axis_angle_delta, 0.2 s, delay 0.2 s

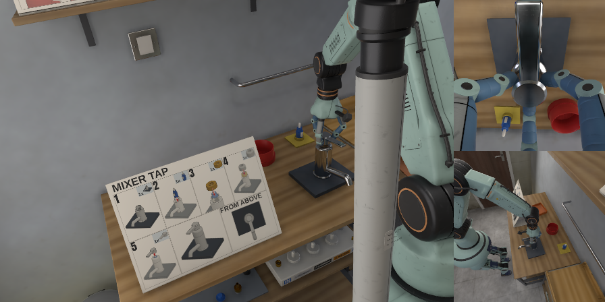R 447 -116 167, 0 0 -100, 47 88 0, 33, tips 0 -25 146, 21 13 146, -20 11 145. Base. Camera -293 495 777, 78 -28 -56, -41 -91 -11

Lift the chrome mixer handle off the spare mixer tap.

position: 0.0 0.0 1.5; gripper: 1.8; thumb: 0.0 1.7 -0.8; index: -2.1 -1.6 -1.3; middle: 2.0 -1.1 -1.1
